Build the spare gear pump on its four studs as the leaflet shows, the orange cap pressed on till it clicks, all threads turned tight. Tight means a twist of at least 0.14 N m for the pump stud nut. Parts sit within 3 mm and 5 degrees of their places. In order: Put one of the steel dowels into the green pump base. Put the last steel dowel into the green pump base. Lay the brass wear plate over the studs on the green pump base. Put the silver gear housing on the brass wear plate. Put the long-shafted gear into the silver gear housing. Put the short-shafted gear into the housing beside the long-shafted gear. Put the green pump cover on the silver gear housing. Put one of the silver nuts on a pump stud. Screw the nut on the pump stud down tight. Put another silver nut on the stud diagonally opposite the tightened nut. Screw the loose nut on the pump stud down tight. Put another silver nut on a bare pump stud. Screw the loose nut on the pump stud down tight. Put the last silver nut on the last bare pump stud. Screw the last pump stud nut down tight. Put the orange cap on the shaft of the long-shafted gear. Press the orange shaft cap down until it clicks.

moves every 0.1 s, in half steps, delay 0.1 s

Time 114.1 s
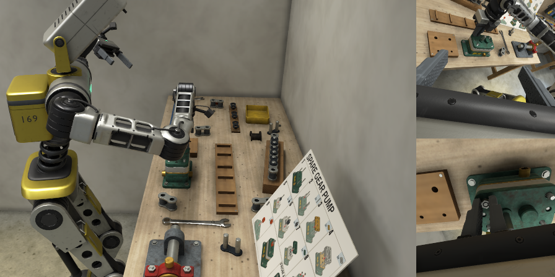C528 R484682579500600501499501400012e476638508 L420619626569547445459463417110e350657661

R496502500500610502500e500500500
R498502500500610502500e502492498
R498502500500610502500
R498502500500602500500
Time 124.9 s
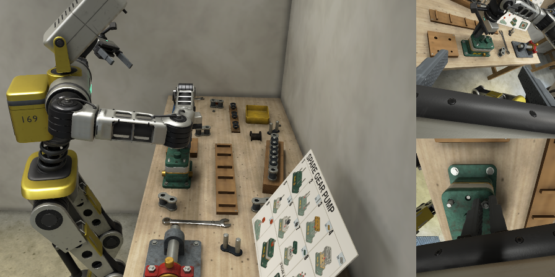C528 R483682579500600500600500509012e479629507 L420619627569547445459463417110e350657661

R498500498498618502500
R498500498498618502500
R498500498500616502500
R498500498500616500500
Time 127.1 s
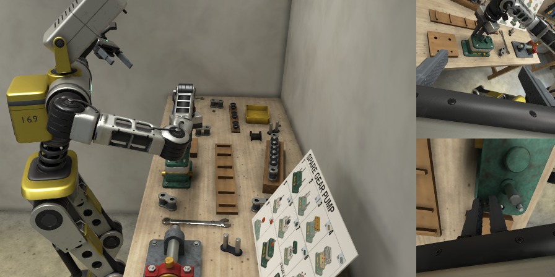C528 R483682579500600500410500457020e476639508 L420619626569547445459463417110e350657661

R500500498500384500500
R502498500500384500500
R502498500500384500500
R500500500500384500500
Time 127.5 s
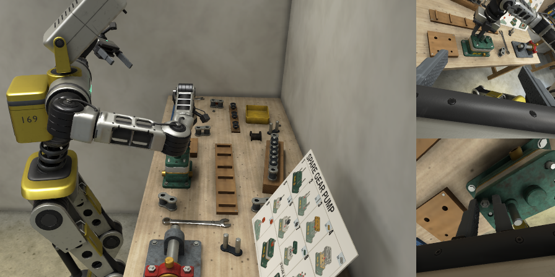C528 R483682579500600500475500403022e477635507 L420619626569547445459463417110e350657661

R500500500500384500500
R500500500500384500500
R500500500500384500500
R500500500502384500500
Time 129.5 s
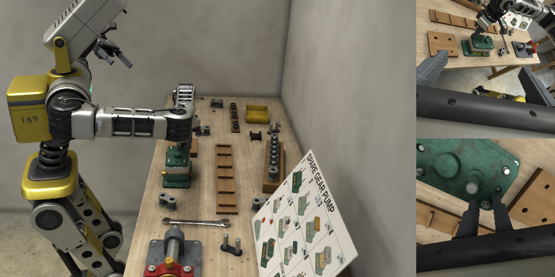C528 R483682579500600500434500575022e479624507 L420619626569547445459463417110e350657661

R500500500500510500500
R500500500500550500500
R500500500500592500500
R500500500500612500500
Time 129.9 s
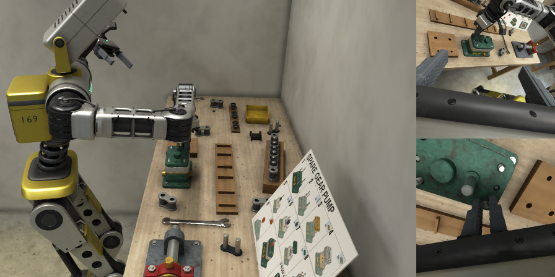C528 R483682579500600500454500589012e479624507 L420619626569547445459463417110e350657661

R500500500500616500500
R500500500500616500500
R500500500500616500500
R500500498500616500500e498514500
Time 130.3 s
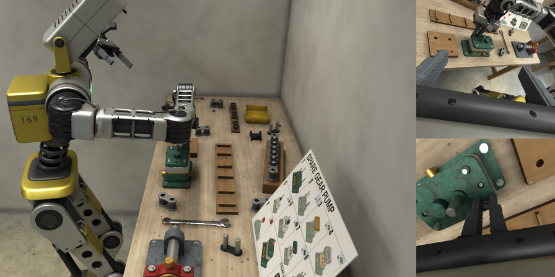C528 R483682579500600500538500593012e479625507 L420619627569547445459463417110e350657661

R500500498500616502500
R500500498500616502500
R500500498498618500500
R500500498498618500500
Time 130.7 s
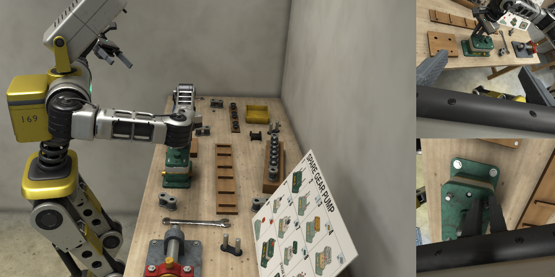C528 R483682579500600501595500531012e479628507 L420619627569547445459463417110e350657661

R498500498498616500500
R498500498498616502500
R498500498500616502500
R498500498500616502500
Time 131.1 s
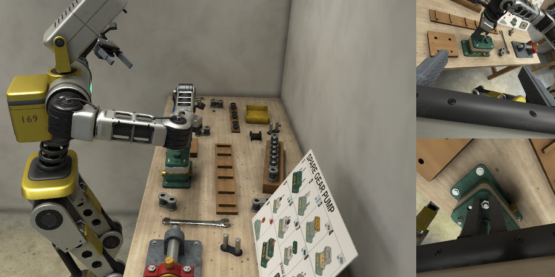C528 R483682579500600500584500446012e478630507 L420619627569547445459463417110e350657661

R498500498498616502500
R498500498498616502500
R498500498500616502500
R498500500500616500500
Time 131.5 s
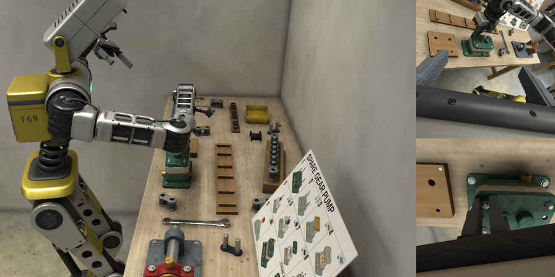C528 R484683579500600500513500401012e478633507 L420619627569547445459463417110e350657661

R498500500500616500500
R498500500500616502500
R498500500500616502500e494524505
R498500500500616502500
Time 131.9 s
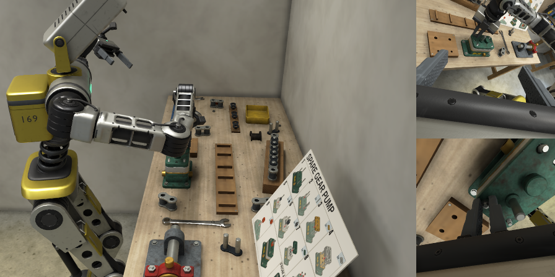C528 R483683579500600500433500426012e477635507 L420619626569547445459463417110e350657661

R498500500500608502500
R498500500500568502500
R498500500500524502500
hold
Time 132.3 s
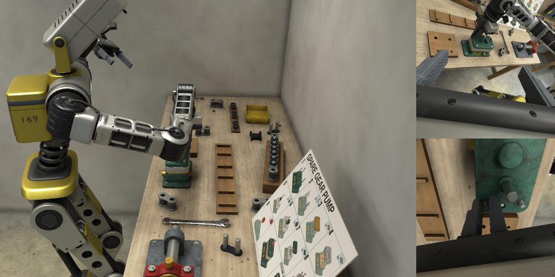C528 R483683579500600500402500480012e476640508 L420619626569547445459463417110e350657661

hold
R498500500500500500510
R498500500500492500500
R498500500500452502500
R502498500500408500500
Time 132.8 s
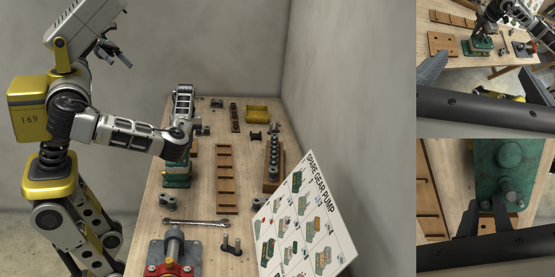C528 R483683579500600500402500478022e476640508 L420619626569547445459463417110e350657661

R502500500500388500500
R500500500500384500500
R500500500500384500500
R500500500500384500500
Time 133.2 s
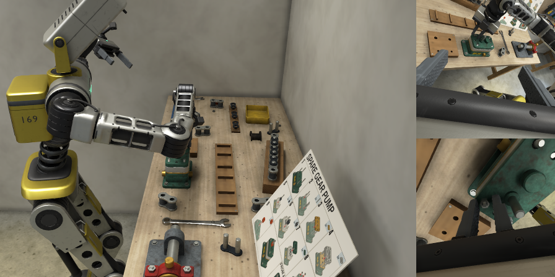C528 R483683579500600500445500416022e477636508 L420619626569547445459463417110e350657661

R502500500500384500500
R502498500502384500500
R500500500502384500500
R500500500500384500500
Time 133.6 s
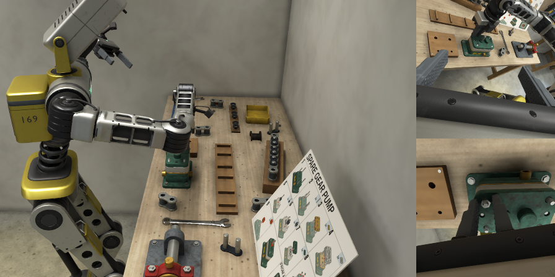C528 R483683579500600500529500404022e478633507 L420619627569547445459463417110e350657661

R500500500500384500500
R500500500502384500500
R500500500502384500500
R500500500500384500500
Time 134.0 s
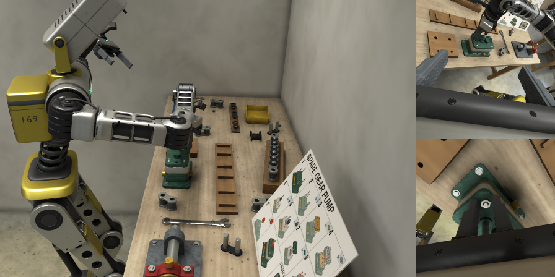C528 R483683579500600500592500460022e479630507 L420619627569547445459463417110e350657661

R500500500500384500500
R500500500500384500500
R500500500502384500500
R500500500502384500500
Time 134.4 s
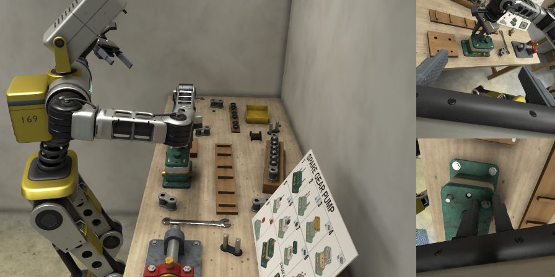C528 R483683579500600500590500544022e479627507 L420619626569547445459463417110e350657661

R500500500500384500500
R500500500500382500500
R500500500500382500500
R500500500500384500500
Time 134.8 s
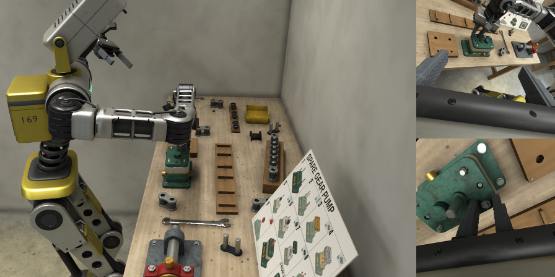C528 R483683579500600500523500597022e479626507 L420619626569547445459463417110e350657661

R500500500500384500500
R500500500500392500500
R500500500500432500500
R500500500500476500478
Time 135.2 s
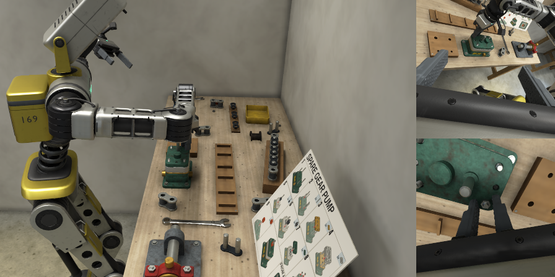C528 R483683579500600500442500582022e479624507 L420619626569547445459463417110e350657661

hold
R500500500500508500500
R500500500500548500500
R500500500500590500500
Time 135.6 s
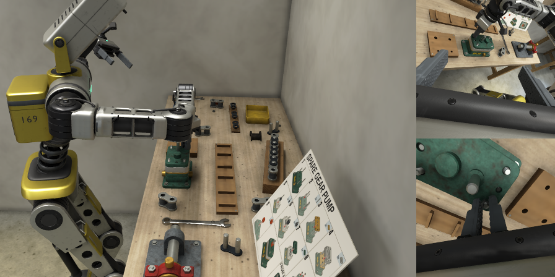C528 R483683579500600500435500576012e479624507 L420619626569547445459463417110e350657661

R500500500500608500500
R500500500500612500500
R500500500500612500500
R500500500500612500500
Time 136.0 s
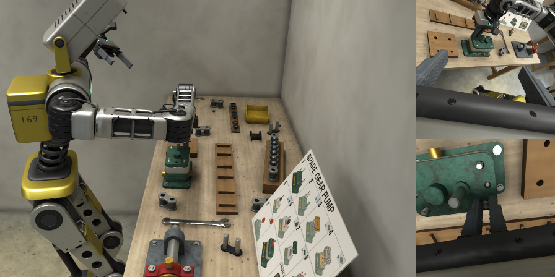C528 R483683579500600500504500600012e479625507 L420619626569547445459463417110e350657661

R500500500500612500500
R500500498500612500500
R500500498500612500500
R500500498500612500500e498514500
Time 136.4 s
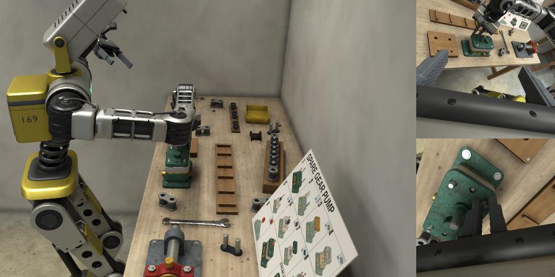C528 R483683579500600500577500564012e479627507 L420619627569547445459463417110e350657661

R500500498500612500500
R498500498500612502500
R498500498498612502500
R498500498498612502500
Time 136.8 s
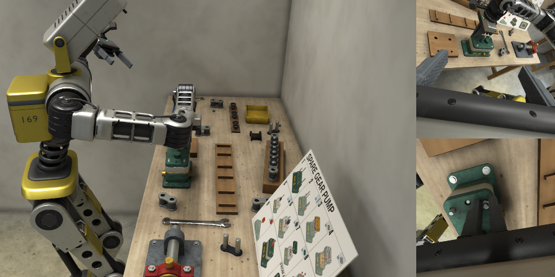C528 R483683579500600501599500485012e479629507 L420619627569547445459463417110e350657661

R498500498500612502500
R498500498500612500500
R498500498498612502500
R498500498498612502500
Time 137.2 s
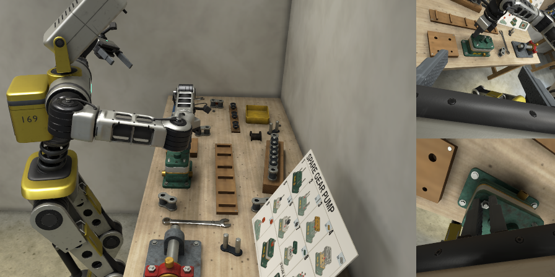C528 R483683579500600501555500416012e478631507 L420619627569547445459463417110e350657661

R498500500500612502500
R498500500500608500500
R498500500500588500500
R498500500500566502500e496516502
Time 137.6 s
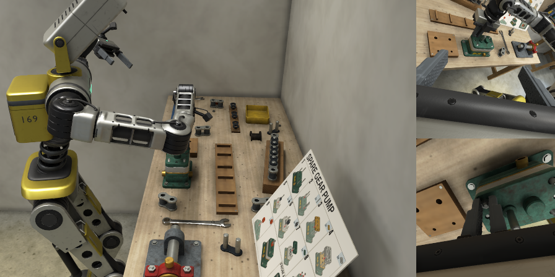C528 R483683579500600500475500403012e478634507 L420619626569547445459463417110e350657661

R498500500500556502500
R498500500500554500500
R498500500500552500500
R498500500500550502500
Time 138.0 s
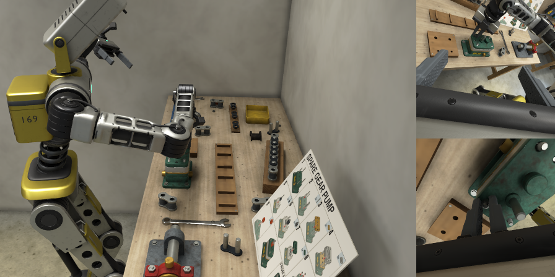C528 R483683579500600500435500424012e477637507 L420619626569547445459463417110e350657661

R498500500500532502500
hold
R498500500500504500500
hold
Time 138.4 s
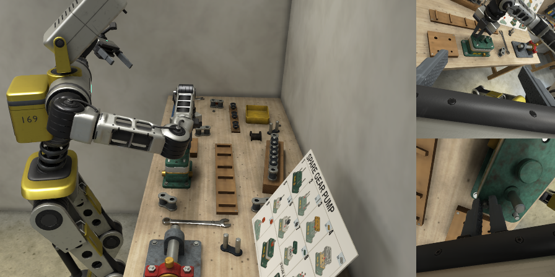C528 R483683579500600500420500441012e477637508 L420619626569547445459463417110e350657661

hold
R498500500500502500510
hold
hold
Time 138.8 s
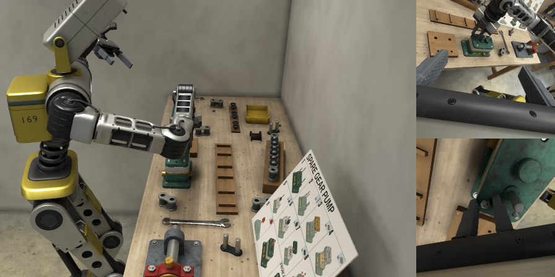C528 R483683579500600500419500441022e477638508 L420619626569547445459463417110e350657661

hold
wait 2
R500486500
R500472500
R500458500500498500500
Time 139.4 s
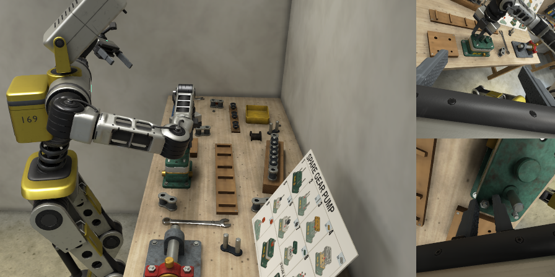C528 R483682579500600500419500442022e477637508 L420619626569547445459463417110e350657661

R502450498500492496506
R510446483503472488500e513454471
R519448466508450479500e515446445
R524458450507434470500
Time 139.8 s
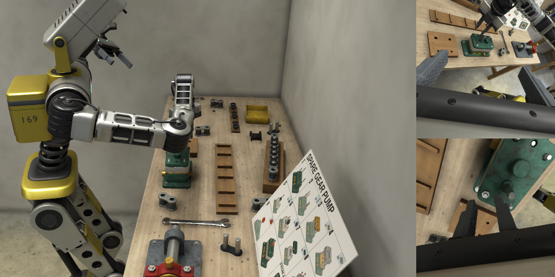C528 R484672578504600502425504434028e479630506 L420619627569547445459463417110e350657661

R527468444503428466500
R527476442499426464500
R529480442495426461500
R529482440492428459500
